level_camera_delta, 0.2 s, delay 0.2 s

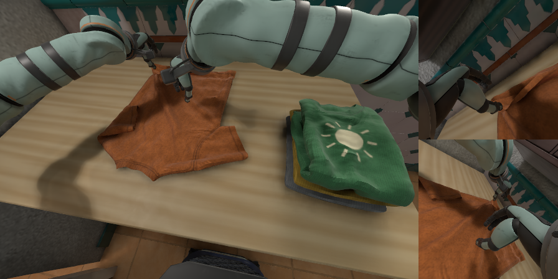R -83 248 308, -16 99 1, -52 -9 85, 30, tips 13 18 104, 18 60 105, 3 61 105. L -205 261 508, 10 91 39, 0 40 -92, 45, tips 12 -10 105, 18 -68 105, 4 -68 105. Base. Head 10 33. Camera 1125, -6 83 55, 100 7 0

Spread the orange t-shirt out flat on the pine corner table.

R438506456501474493499t500500500i500500500m500500500 L501510497509492503501t500500500i500500500m500500500 B500500500
